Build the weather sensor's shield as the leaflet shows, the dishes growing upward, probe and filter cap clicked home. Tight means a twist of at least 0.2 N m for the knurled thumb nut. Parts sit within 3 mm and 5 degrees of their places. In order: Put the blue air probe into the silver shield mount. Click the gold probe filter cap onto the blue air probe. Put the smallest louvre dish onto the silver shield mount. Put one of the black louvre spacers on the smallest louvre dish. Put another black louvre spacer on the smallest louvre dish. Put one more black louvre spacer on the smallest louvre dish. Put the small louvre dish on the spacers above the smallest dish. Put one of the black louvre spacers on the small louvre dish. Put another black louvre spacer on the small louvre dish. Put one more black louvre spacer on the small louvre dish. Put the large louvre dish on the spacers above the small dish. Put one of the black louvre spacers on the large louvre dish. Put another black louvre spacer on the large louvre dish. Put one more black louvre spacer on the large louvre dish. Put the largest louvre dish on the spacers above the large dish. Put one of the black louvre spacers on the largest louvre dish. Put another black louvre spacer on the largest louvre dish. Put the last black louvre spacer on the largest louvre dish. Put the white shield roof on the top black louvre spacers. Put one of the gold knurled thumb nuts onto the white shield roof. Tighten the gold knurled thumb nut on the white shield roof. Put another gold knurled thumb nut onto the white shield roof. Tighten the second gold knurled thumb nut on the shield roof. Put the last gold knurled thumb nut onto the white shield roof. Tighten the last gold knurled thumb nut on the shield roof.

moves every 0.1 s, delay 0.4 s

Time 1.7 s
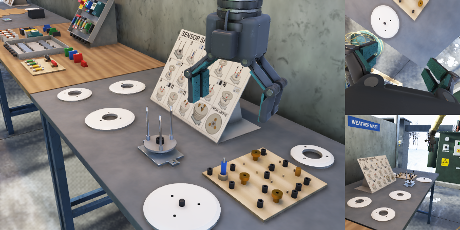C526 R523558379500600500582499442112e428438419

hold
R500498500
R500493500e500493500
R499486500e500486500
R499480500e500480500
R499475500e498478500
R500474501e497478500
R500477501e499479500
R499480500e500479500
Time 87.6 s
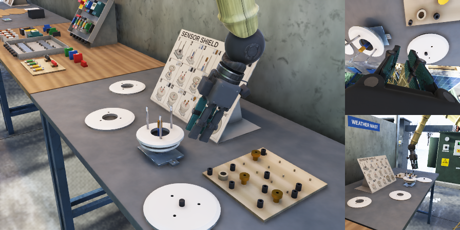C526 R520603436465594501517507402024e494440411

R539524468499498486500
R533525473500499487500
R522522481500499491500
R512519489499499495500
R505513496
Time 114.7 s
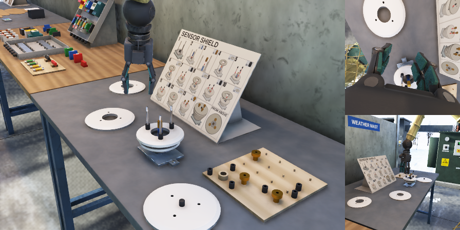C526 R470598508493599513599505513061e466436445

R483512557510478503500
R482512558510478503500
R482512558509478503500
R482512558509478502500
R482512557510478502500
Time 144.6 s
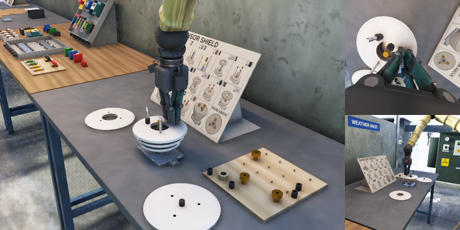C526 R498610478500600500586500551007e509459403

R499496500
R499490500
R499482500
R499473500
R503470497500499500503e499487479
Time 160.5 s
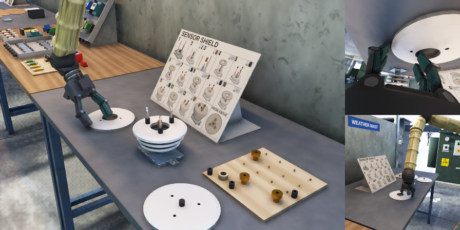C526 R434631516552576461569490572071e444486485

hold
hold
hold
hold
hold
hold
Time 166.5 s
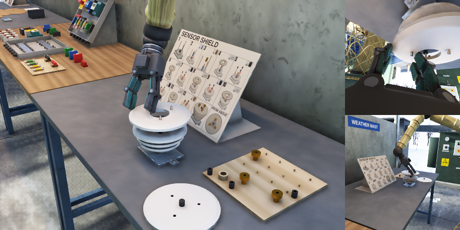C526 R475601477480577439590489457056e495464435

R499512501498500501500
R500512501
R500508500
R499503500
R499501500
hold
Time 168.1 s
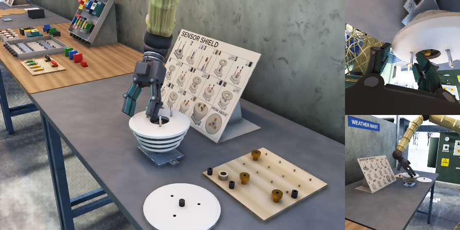C526 R475606477479575437590490458062e495468438

R500477500
R502470498501500500462
R509472494502501499500
R518480489503501498500
R530494481505502498500e514490467
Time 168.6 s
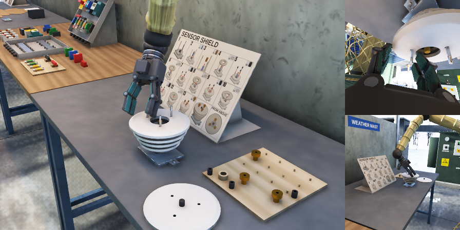C526 R475602477479575437590490457062e495465436

R542504475508503497500e520496459
R549511470509503495500e521498456
R551513468510503494500e520500455
R551515468510504495500e519503454
R552515469510504495500e517504454
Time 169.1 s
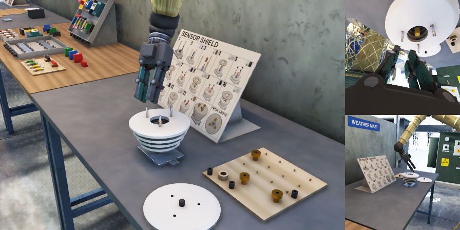C526 R486593471480580443589490455024e501457420

R554516468510503494500e515505454
R554516468510503494500e514507453
R553515468510503494500e513510453
R553514468510504494500e512512453
R553515469510504494500e510514454
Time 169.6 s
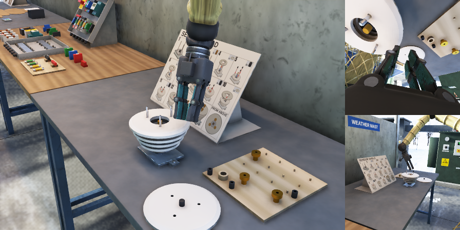C526 R514601454484591461584492447024e511459395

R553515469510503494500e509517455
R553515468510503494500e507518454
R553515468510504494500e506521456
R549517471510504494500e505523461
R543519475508503495500e504523469
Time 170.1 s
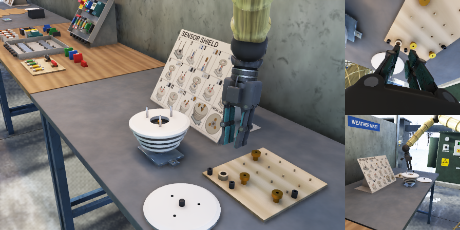C526 R543609437491597480580495440024e518467369

R531520482506502496500e504522481
R518518489503501497500e503516491
R508512496501500498500
R502505500
hold
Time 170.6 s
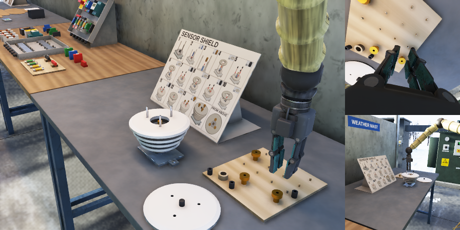C526 R569619422498600497576500435024e521479351

R496498502500500499500
hold
hold
hold
R496498502
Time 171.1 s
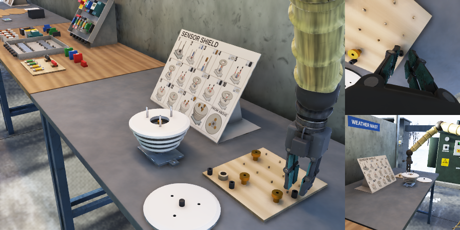C526 R574624419500600499576500434024e521480351

R496498503
R495498503
hold
hold
hold
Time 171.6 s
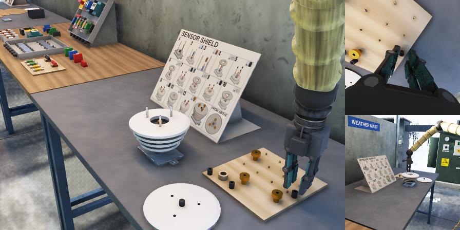C526 R573624420500600499575499434024e521479352

hold
R500506500
R501511499
R501514498
R501514499
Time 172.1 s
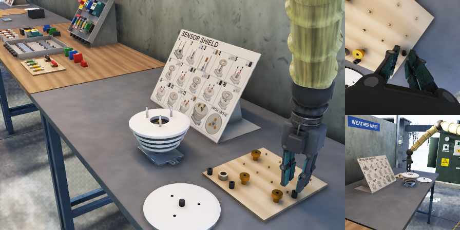C526 R572623421500600499576499434024e521479352

R501511499
R501507498
R501503499
hold
hold
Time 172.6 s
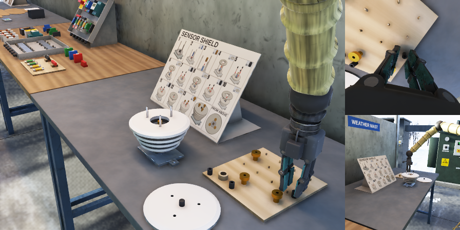C526 R572628421500600499576499434024e522484354

R498498501500500500476
R498498501
hold
hold
hold
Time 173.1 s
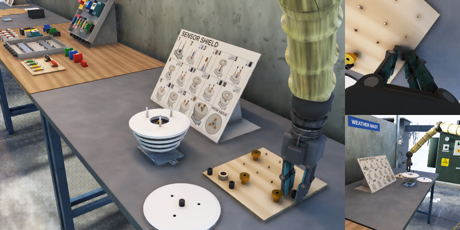C526 R572630420500600499576500434024e523484354

hold
hold
hold
R499499499
R500500499
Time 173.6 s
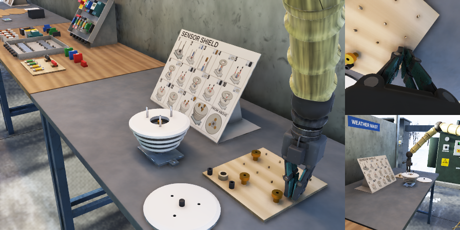C526 R573630420500600499576500434007e522483354

hold
hold
hold
R499494500
R498488500e499500490
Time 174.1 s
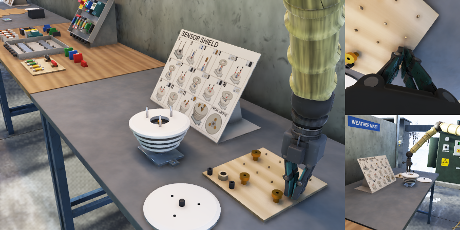C526 R573630420500600499576500434007e522483354

R495480503e498496490
R490475507e496488493
R479473517e495481502
R467474526499500499500e494476512
R459476533e494475520
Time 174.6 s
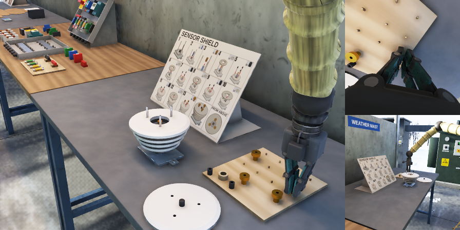C526 R572626420500600499576500434007e522481351

R454477536e494476524
R451478538499500500500e493477527
R451480538e493481528
R452480537499500500500e492482527
R453480537e491482527
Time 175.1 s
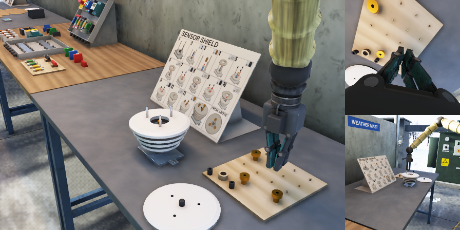C526 R558613432501600499575498434007e517466360

R454481536500500500500e489482529
R456482535500500500500e488483529
R458483534500500500500e486483530
R458483534e484482532
R457483535500500500500e483483533
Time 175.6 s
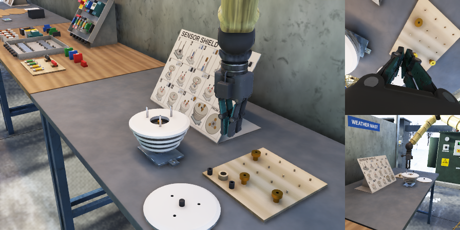C526 R531601452503600497575496434007e510451379

R456484534e483486533
R464492528e486492529
R475501519500500500500e491498524
R487510510e496504518
R495512504e500506512
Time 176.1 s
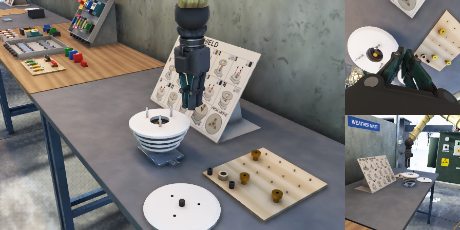C526 R507592471504600497575495434007e501442397

R498508501
R499504500
hold
R500500500
hold
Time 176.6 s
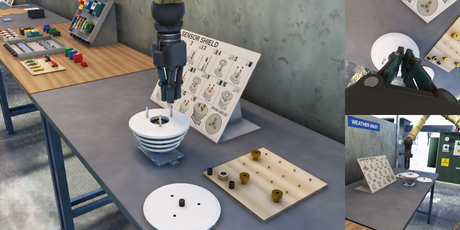C526 R498595479504600496575495434007e498442406

hold
hold
hold
R500500500
R501500500
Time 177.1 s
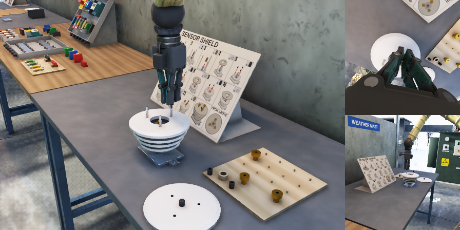C526 R498595479504600497575495434007e498443406

R501500500
hold
hold
R499501500
R500503500
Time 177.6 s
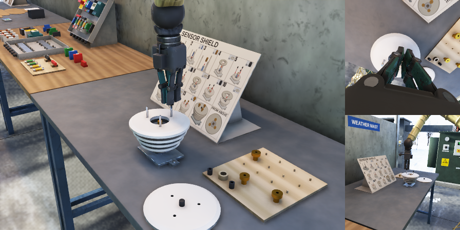C526 R498595479504600497575495434007e499443406

R500505500
R499506500
R499510500
R499513501
R500513500501500502500
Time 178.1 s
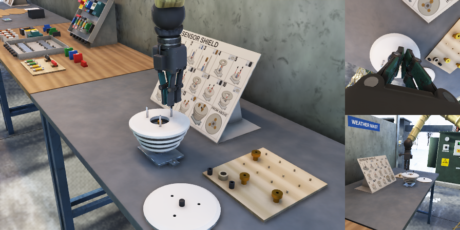C526 R498597479504600497575495434007e499443407

R501511499503500503500e512513490
R501508498503500503500
R501506499
R500504500
hold
